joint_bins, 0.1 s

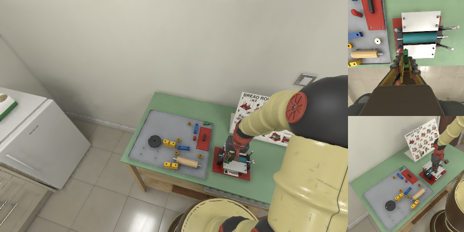R joints 20 -4 41 117 -1 27 -1, 378 -126 168, -2 -1 -100, -31 -95 1, 13. Torso joints 349. Base. Camera 49 186 974, 62 -4 -79, -6 -100 0

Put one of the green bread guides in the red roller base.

128 131 131 126 128 124 128 0 128 128 128 128
